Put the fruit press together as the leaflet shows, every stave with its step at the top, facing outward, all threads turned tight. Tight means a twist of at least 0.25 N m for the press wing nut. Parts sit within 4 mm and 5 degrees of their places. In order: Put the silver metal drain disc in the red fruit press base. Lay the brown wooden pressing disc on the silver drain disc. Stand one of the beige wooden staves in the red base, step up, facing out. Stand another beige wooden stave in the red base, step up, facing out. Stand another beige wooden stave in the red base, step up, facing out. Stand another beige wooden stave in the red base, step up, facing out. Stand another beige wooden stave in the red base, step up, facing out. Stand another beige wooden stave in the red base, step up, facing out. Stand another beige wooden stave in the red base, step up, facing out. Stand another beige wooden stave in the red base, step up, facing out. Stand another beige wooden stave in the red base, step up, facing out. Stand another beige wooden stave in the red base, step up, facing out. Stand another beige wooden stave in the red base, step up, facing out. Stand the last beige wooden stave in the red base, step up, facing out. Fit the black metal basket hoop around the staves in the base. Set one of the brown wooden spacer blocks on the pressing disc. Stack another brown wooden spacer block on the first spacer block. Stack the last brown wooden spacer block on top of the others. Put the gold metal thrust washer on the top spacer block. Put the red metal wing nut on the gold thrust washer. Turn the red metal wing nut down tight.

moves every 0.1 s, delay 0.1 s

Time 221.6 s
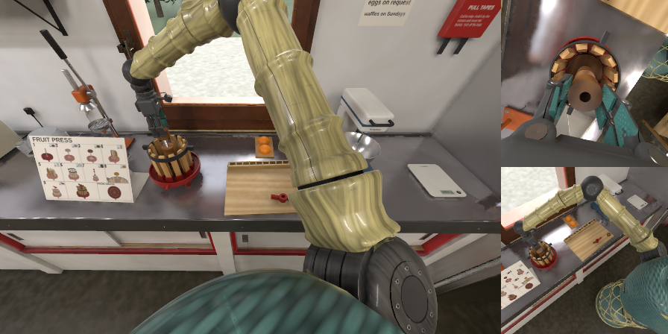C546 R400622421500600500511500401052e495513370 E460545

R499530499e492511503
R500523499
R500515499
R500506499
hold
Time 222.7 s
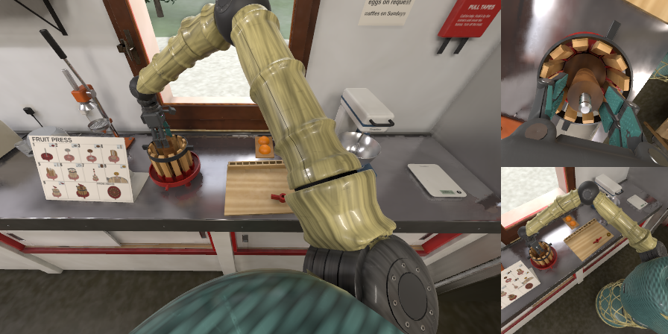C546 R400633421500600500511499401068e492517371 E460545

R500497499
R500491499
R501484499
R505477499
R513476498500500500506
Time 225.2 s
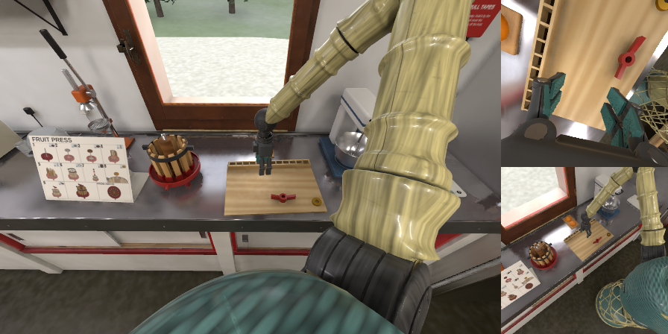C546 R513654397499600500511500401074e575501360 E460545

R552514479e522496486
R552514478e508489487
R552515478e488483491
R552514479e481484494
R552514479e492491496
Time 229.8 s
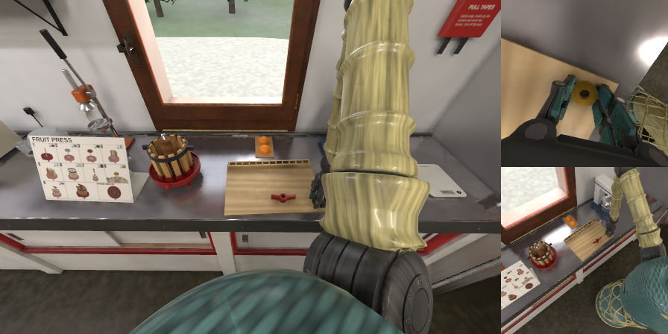C546 R572685372500600500511500401041e557507370 E460545

Re500500500
Re500500499
Re500500499
Re501500500
Re501500500
Re500500500
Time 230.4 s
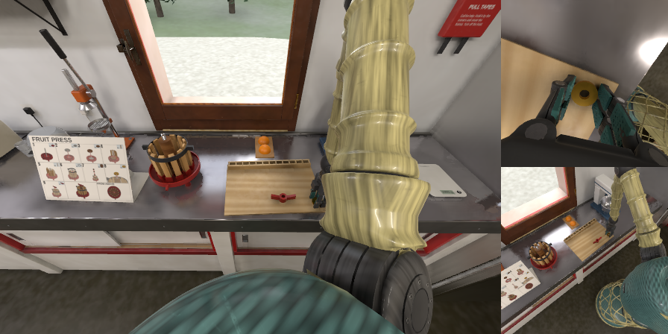C546 R572685372500600500511500401041e557507370 E460545

Re500500500
Re500500500
R500495499
R500487499
R499483500
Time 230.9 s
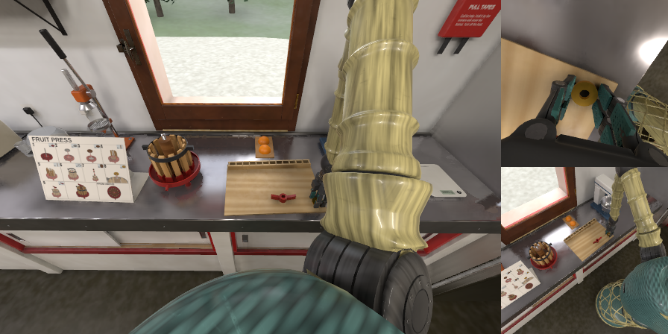C546 R572683372500600500511500401041e558506369 E460545

R498483499
R497485499e532489478
R495486501e513490485
R493485502e513490484
R484483502e503489488
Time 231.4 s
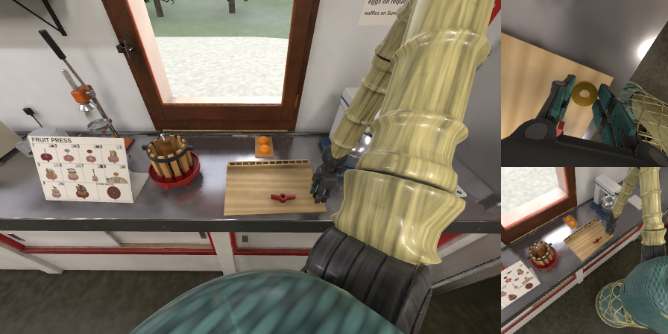C546 R570674372500600500511500401041e581497352 E460545

R467480506e488488494
R453480511e483488497
R446481515e484490498
R445482515e486493499
R446481514e487494500
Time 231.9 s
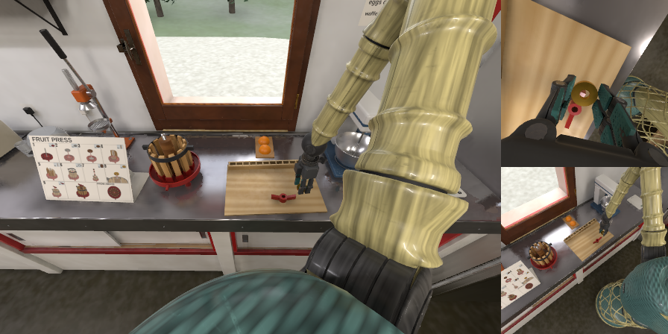C546 R546663379501600499511499401041e571490352 E460545

R446480513e487496500
R445480514e486497501
R445481515e485498503
R445481515e484499504
R446481515e482500505
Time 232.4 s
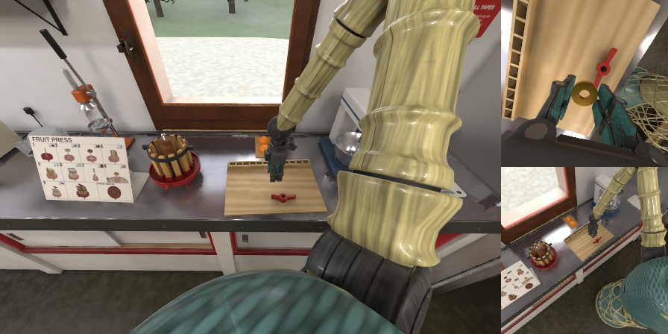C546 R516652388501600499511499401041e561488354 E460545

R445481515e481501506
R444481515e486505508
R445482514e485506509
R446481514501500501500e480504507
R446481515e475503507
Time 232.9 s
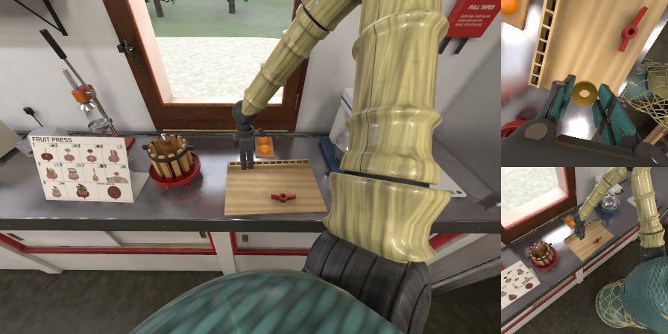C546 R486642396500600500511500401041e549490358 E460545

R445481514e473504507
R445481514e471504506
R446481514e469505505
R446481515e468506505
R446481514e467507504
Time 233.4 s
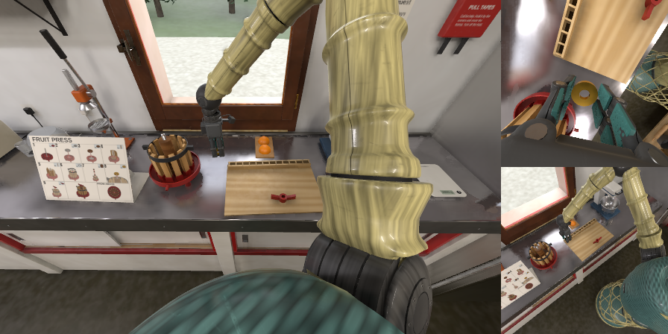C546 R456631405500600500511500401041e532492361 E460545

R445481514e466507504
R445481514e465508504
R446481514e464509503
R446481514e463511501
R445481514e464514502
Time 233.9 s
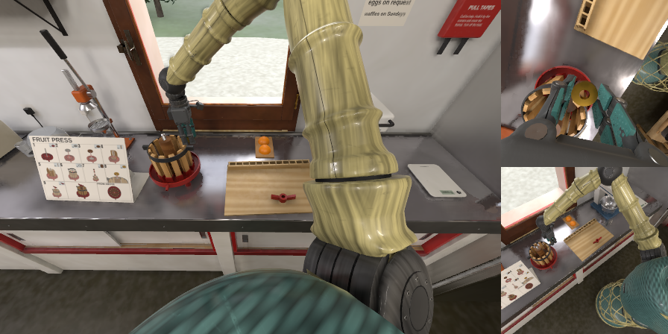C546 R426621413500600499511499401041e512497363 E460545

R446481513e471521509
R448482513e472522509
R458489511
R472498507
R486505503
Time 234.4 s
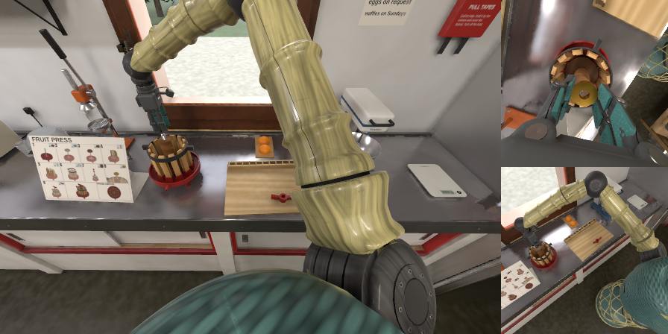C546 R401614420500600499511499401041e497507366 E460545

R495509500
R500510500
R501507500
R500503500
hold
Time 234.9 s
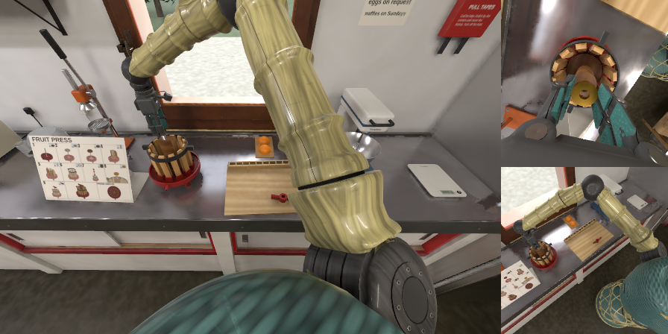C546 R400618420500600500511500401041e495509367 E460545

hold
hold
hold
R500503500
R501506500
R501507500
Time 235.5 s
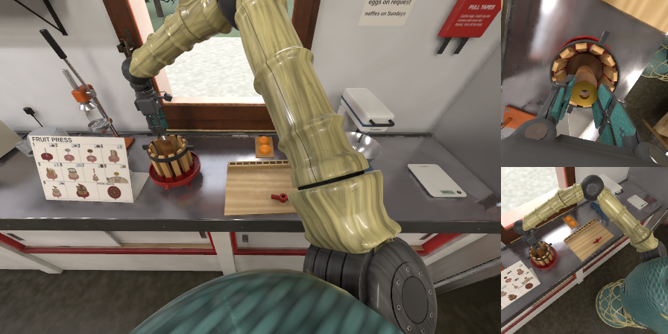C546 R400619421500600500511500401041e495510368 E460545

R500507500
R500507499
R500506499
hold
hold
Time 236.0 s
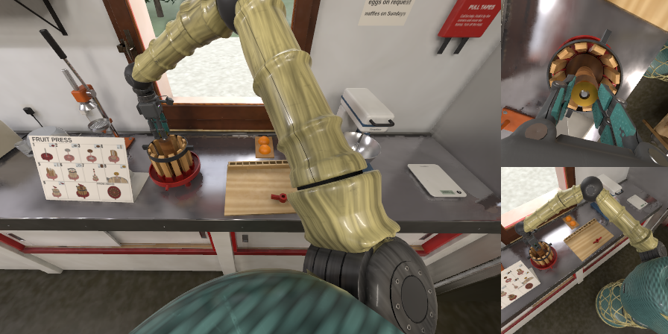C546 R400623421500600500511500401041e495512368 E460545

hold
R499505499
R499510499
R499511499
R500509499
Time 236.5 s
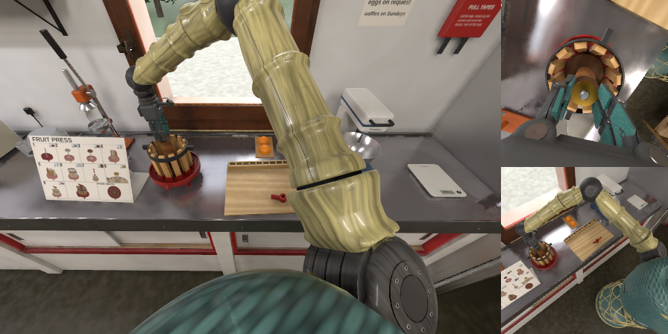C546 R400625421500600500511500401041e494513369 E460545

R500505499
hold
hold
R499500499500500500517
Re496498497
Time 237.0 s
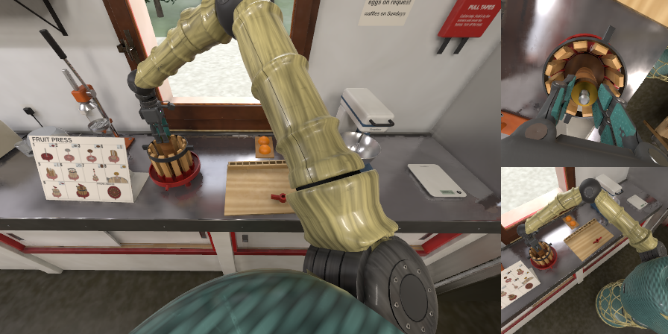C546 R400628421500600500511500401042e493514370 E460545

hold
hold
R501495500
R501488501
R503480499
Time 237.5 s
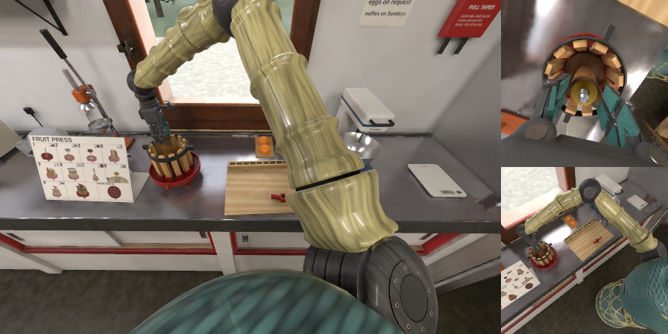C546 R400626421500600500511500401059e493512368 E460545

R508475496
R521482492500500499507
R539497488500501499500
R551509485500502500500e538479497
R555513483e540480496
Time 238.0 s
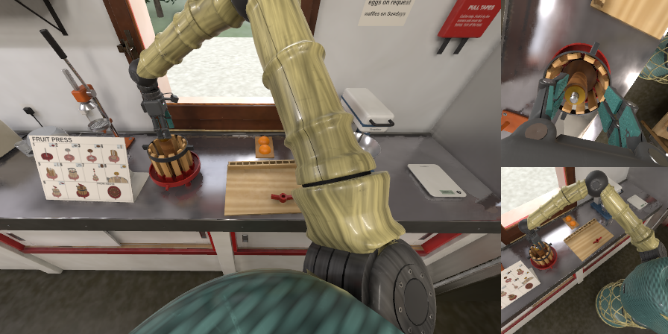C546 R413620417500600500510500400066e508502367 E460545

R555513482500501500500e540484497
R555513482499502499500e540486496
R555512482499502499500e539488495
R555513482e538489494
R555514483500502499500e537490494
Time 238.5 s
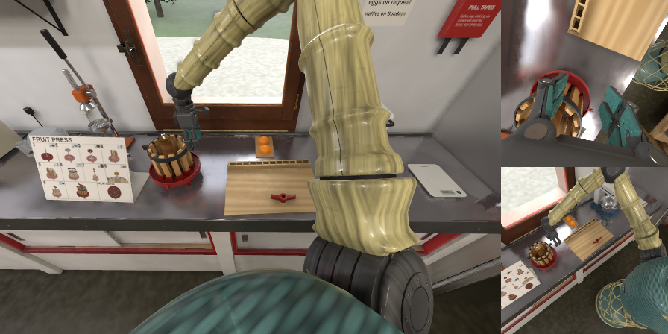C546 R443627406499600500507500400066e530494363 E460545

R554515483e535492494
R553517483499501499500e533493493
R553518483499502499500e530495493
R553520483e528496494
R552522483500501500500e525497495
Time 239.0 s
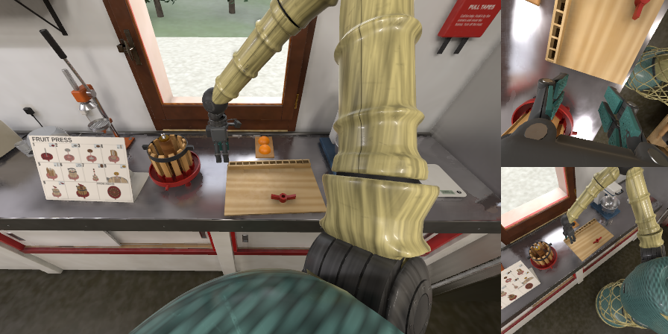C546 R473637397500600500504500400066e548491359 E460545

R551524483500502500500e522499495
R550524484e518499495
R550524484500501499500e515500496
R550524483500501499500e512500498
R551525483500502499500e509501499
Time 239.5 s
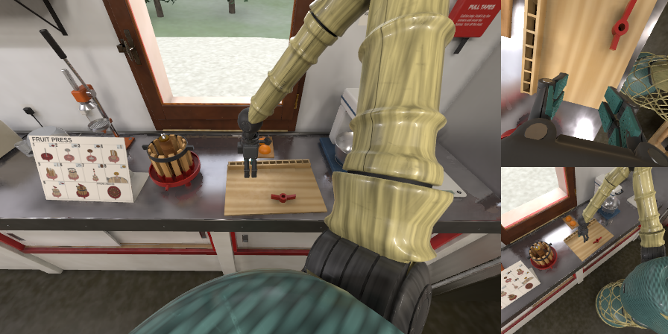C546 R501651387499600500501500400066e559491357 E460545

R551525484e505501499
R549524484500501499500e501502501
R547523484500501499500e496502503
R539521487500501499500e488504507
R525519491500501499500e479506510
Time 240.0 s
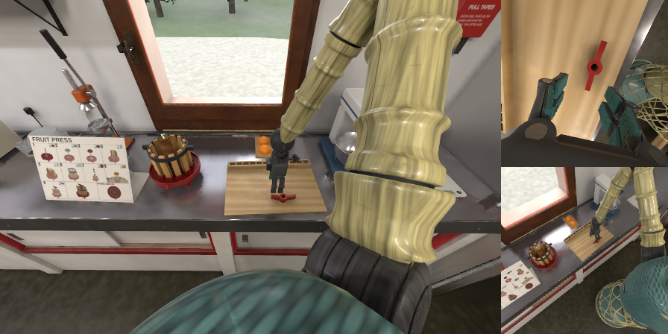C546 R528665378499600500499500400066e560493358 E460545

R513517495e472507512
R504514499e470507511
R501510500e474506509
R500506499500500500500e483504506
R500503499e490502503
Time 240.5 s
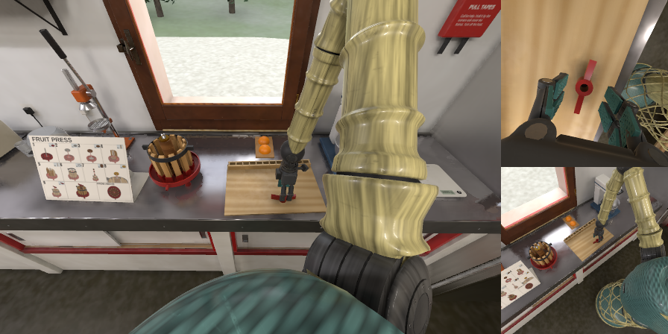C546 R534673376500600500498500400066e547496364 E460545

Re495501501
hold
hold
hold
R499505500500500500488e478503504
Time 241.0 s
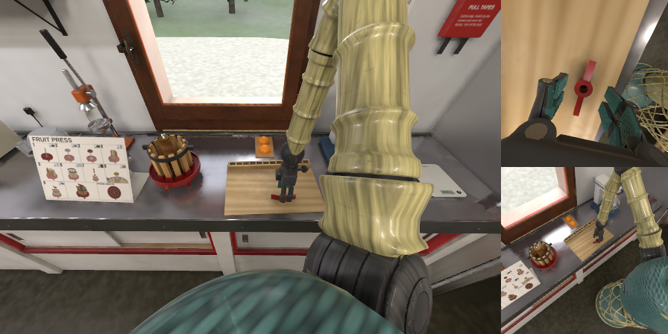C546 R534673376500600500498500400066e546496364 E460545

R498511500e456508509
R497515501e447513510
R498516500e446517510
R500514499e456517508
R500511500e466514506
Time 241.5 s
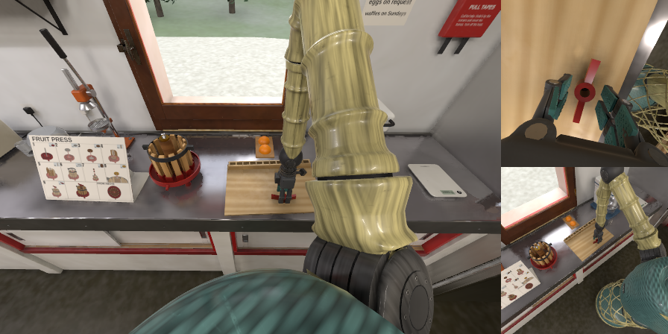C546 R533680376500600500498500400054e521503369 E460545

R500506500e482509503
Re493503501
hold
hold
hold
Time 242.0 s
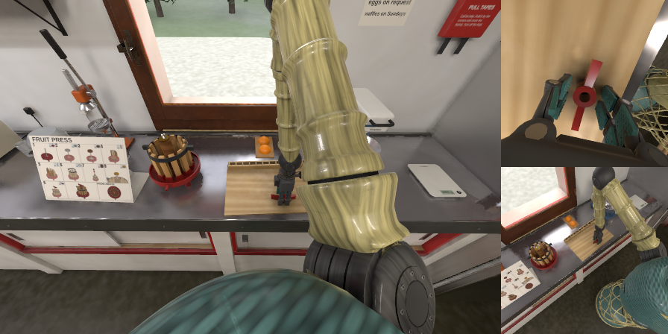C546 R533683377500600500498500400054e516506371 E460545

R500500500500500500460
R500500500500500500460
R500499499500500500460
R500499499500500500466
hold
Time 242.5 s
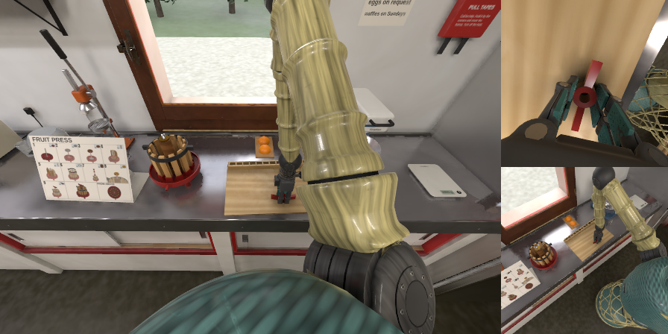C546 R533683376500600500498500400033e516506371 E460545

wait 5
R500498499
hold
hold
hold
R499491500
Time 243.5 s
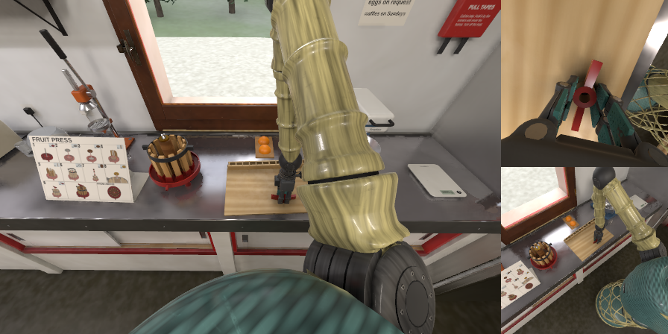C546 R533683376500600500498500400033e516506370 E460545

R499482500
R499476500500499500500e568474486
R497472500500498500500e577477482
R488471503500494500500e571483480
R472472511500485500500e561492484
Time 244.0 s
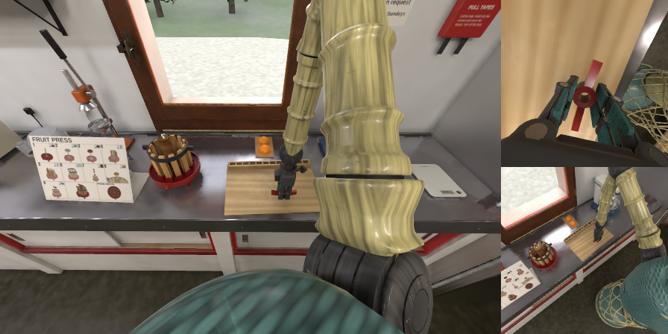C546 R531672377500600500501500400033e547494362 E460545

R458473517500477500500
R452474521500474500500
R451474521500473500500
R451474521500473500500e515511505
R451474521500473501500e506512507
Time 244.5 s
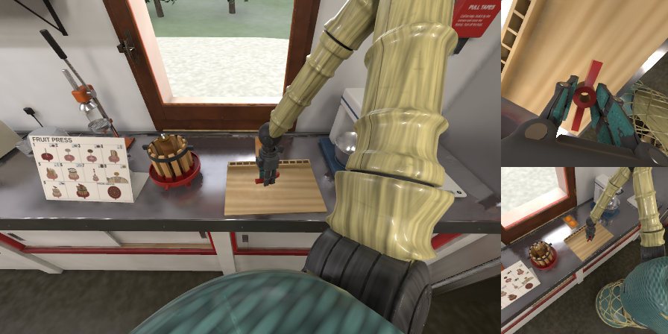C546 R508657387501600500545500411033e565497360 E460545

R450474521500473501500e501512509
R450474521500473500500e496512511
R451474521500473500500e491512512
R451474521500473501500e487512512
R450473521500473501500e483511512
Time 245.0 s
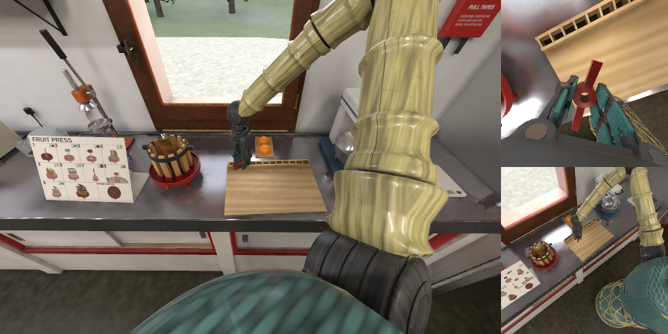C546 R484644398501600500581499441033e563502365 E460545

R451473520500473500500e479510512
R451474520500473501500e477510511
R450474520500473501500e474509510
R451474520500473500500e471509510
R450475519501472500500e469510510
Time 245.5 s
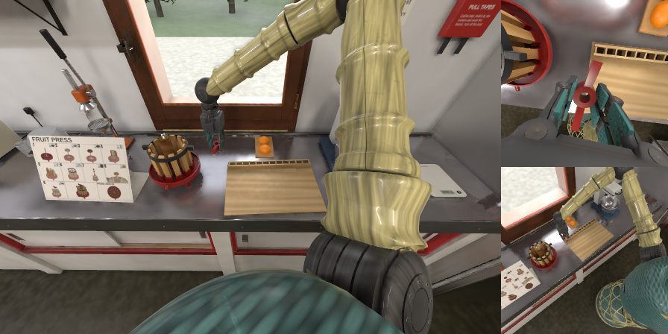C546 R457629411500600499599500489033e551507372 E460545

R448478516501472501500e466510509
R447480512500473501500e462510507
R445483508500472501500e459511506
R444486505501472500500
R443488501501472500500
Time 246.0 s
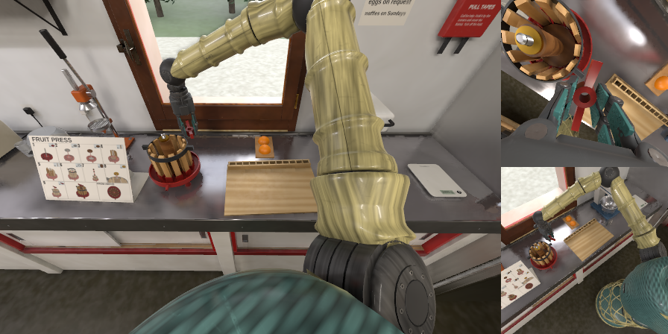C546 R429618419500600499591500542033e531514377 E460545

R445490499500473501500
R451493499500476501500
R464497499501482501500e469510499
R482503499501491501500e483505499
R495506499
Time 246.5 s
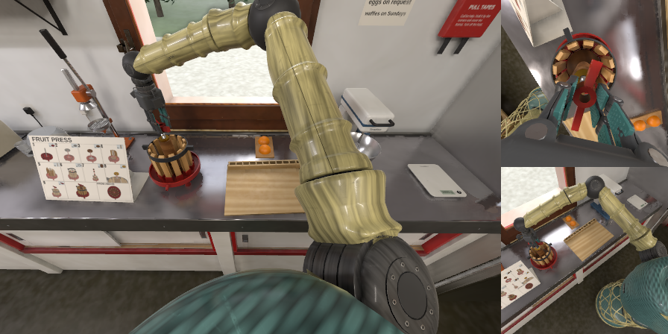C546 R401614420500600500561500579033e507522378 E460545

R500505500500499500500
hold
hold
R500500499
hold
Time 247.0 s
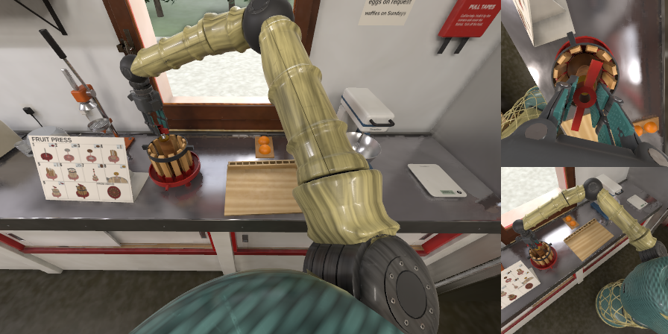C546 R400616420500600500559500580033e507523378 E460545

hold
hold
hold
R501500500
R502503501
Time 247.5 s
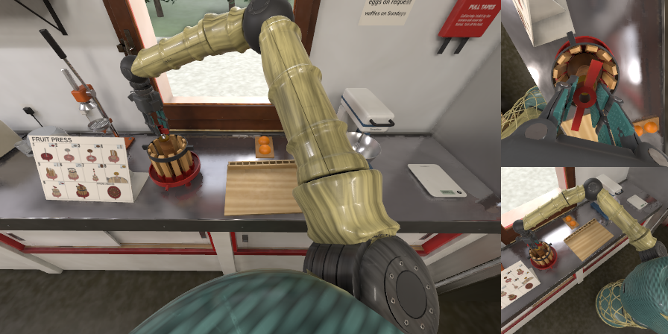C546 R400617421500600500560500580033e507523379 E460545

R502505501
R501505500
R501505499
R500504499
hold
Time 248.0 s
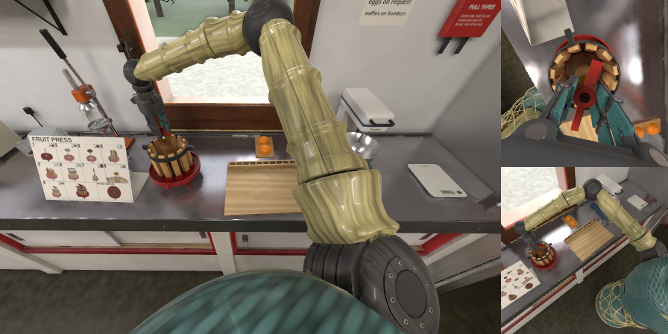C546 R401620421500600500560500580033e507525379 E460545

hold
R500501499500508500500
R500501500501518500500
R501500500501530500500e494490494
R501500500501542500500
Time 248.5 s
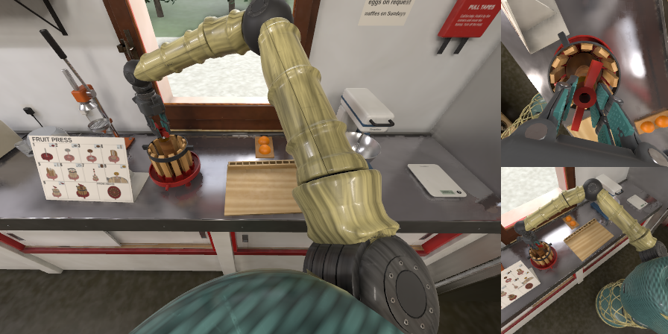C546 R401620421500600500579500562033e505522378 E460545

R501500500501548500500e490485489
R501500500501550500500
R501500500501551500500e487483487
R501500500501551500500
R501500500501551500500e485484485
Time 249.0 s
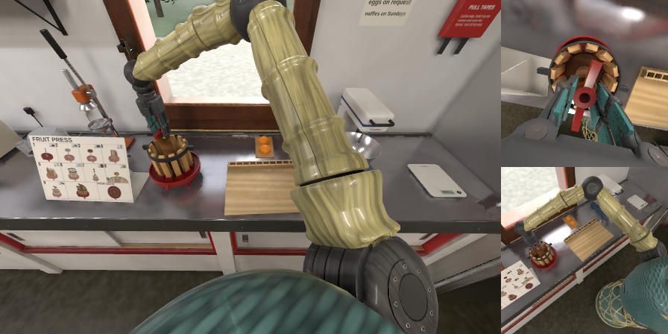C546 R401620421500600500596500471033e499515372 E460545

R502500500501551500500
R502499500501551500500e483484483
R502499500501551500500
R502499500501551500500e480485481
R502499500501551499500
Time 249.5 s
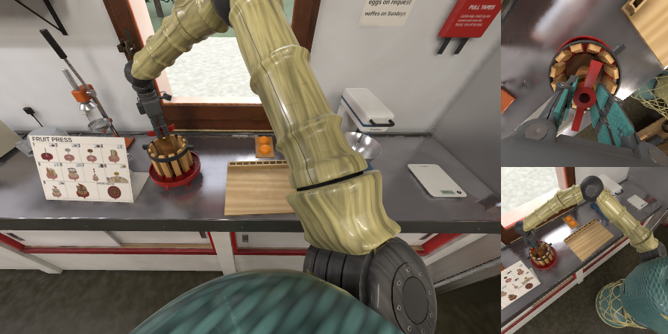C546 R400620421499600499529499404033e491507363 E460545

R502499500501549499500e479487480
R502498500501546499500
R502498500501535499500e492495492
R502498500501523499500e503501502
R503498500501512500500
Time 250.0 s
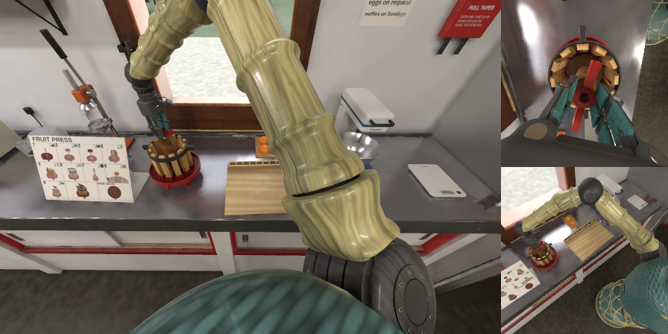C546 R401621421500600499458499409033e485504359 E460545

hold
R502498500
hold
R502499500500500499517
hold
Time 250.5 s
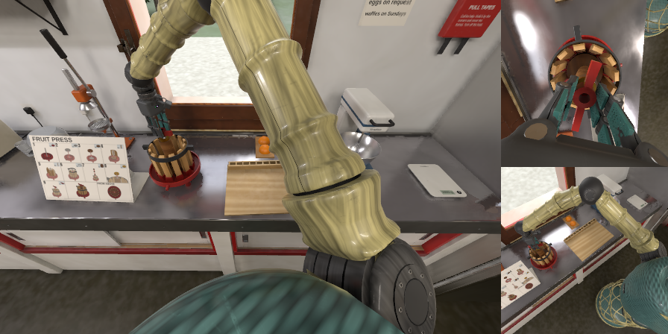C546 R401621421499600500455499411034e486504359 E460545

hold
hold
R499499499
R499494499e507501504
R499488499e514502509
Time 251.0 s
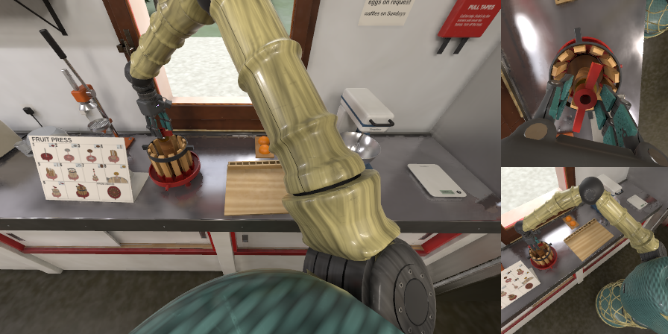C546 R401619421500600500455500411050e487504359 E460545

R500480502e516501509
R501477508500500500460e517503510
R505484520500500500460e520514519
R509496531500500500460e521525526
R511510527500500500468e517526524
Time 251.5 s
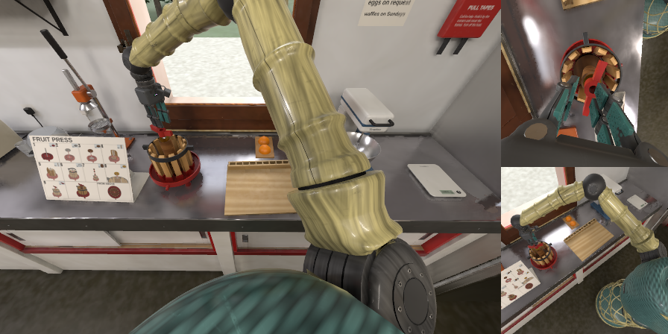C546 R403611429500600500455500411008e497509368 E460545

R510518515e510517515
R506517504
R503512497
R508506492500499500500
R515502488500497500500
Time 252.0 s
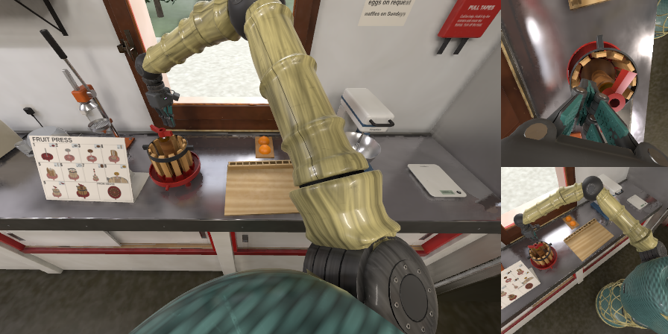C546 R408619432500600500455500411000e501514373 E460545

R519500479500496500500
R516500467500496500500
R503499460500496500500
R490499458500495499500e496485488
R475500463499494499500e481492489
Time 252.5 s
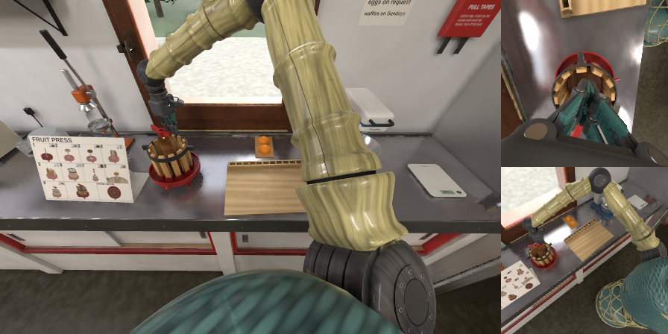C546 R412619417500600501462500408000e508507370 E460545

R464500474499494500500e473502493
R457501491500495500500
R456501507500495500500
R463501523499494500500
R474501534500494500500
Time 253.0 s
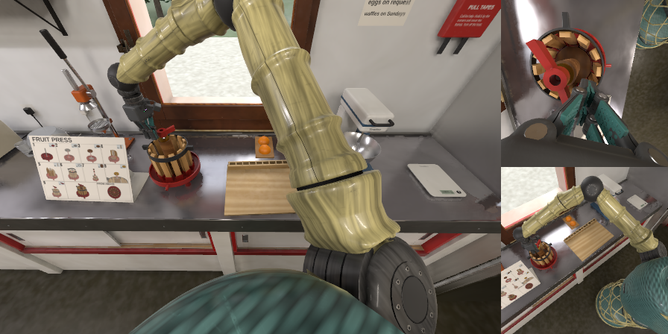C546 R390619413501600500473500404000e491513368 E460545

R491501541500495501500
R506501542500495501500e500519511
R523500537501495501500e513509511
R534501527501495500500e526501511
R542500512500494500500e536491509
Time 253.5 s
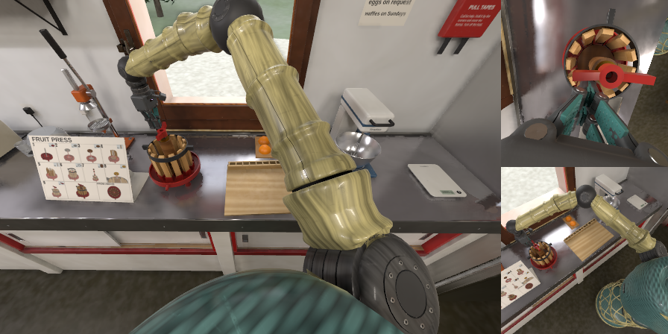C546 R396620433500600500483500402000e493522374 E460545

R544499496500494500500
R538499479500495500500
R528499466500495500500
R512500458500494500500
R496500456500494499500e501483489
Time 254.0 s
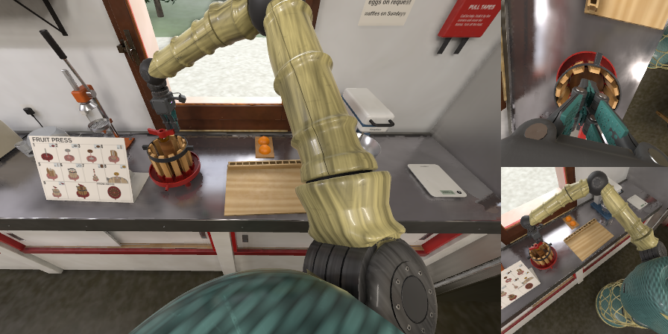C546 R413620421499600501494500400000e511512373 E460545

R479500460499495499500e484490489
R466500470499495499500
R458501486499495500500
R456501502500494500500
R462501518500494500500
